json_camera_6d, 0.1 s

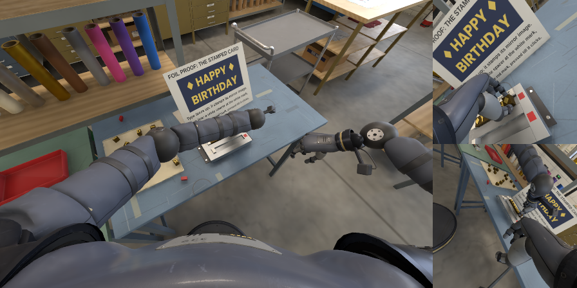R 311 53 605, -5 51 86, -93 -34 15, 21, tips 15 22 125, 15 72 126, 7 43 74, -10 40 66, -21 39 59. L 85 -76 771, -3 49 87, 49 77 -41, 10, tips 15 -29 124, 16 -64 125, 6 -45 63, -10 -43 55, -22 -42 51. Base. Camera 676, 0 -52 -85
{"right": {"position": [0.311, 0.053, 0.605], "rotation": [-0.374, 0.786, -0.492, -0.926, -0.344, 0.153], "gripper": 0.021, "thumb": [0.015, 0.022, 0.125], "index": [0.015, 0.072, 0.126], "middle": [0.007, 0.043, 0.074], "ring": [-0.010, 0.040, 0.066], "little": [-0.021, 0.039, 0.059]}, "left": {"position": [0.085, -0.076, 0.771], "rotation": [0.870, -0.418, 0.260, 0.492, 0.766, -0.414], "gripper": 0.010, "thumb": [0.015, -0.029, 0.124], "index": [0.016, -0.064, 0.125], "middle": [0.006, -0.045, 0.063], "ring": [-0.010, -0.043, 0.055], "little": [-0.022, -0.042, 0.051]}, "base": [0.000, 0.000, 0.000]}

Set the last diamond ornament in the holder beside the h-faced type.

{"right": {"position": [0.311, 0.053, 0.605], "rotation": [-0.374, 0.786, -0.491, -0.926, -0.345, 0.153], "gripper": 0.021, "thumb": [0.015, 0.022, 0.125], "index": [0.015, 0.072, 0.125], "middle": [0.007, 0.044, 0.074], "ring": [-0.010, 0.040, 0.066], "little": [-0.021, 0.040, 0.059]}, "left": {"position": [0.082, -0.073, 0.774], "rotation": [0.871, -0.417, 0.260, 0.491, 0.767, -0.414], "gripper": 0.000, "thumb": [0.017, -0.047, 0.119], "index": [0.018, -0.047, 0.119], "middle": [0.006, -0.045, 0.063], "ring": [-0.010, -0.044, 0.055], "little": [-0.022, -0.042, 0.051]}, "base": [0.000, 0.000, 0.000]}
